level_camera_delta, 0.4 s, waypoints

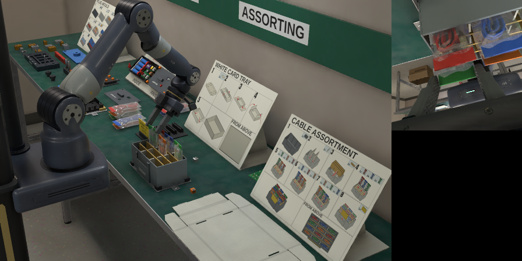R -152 852 1776, -55 74 -39, 56 -1 -83, 55. Base. Camera 1000, 0 44 90, 100 0 0

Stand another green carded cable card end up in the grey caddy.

R501511500500500500497 B500500500
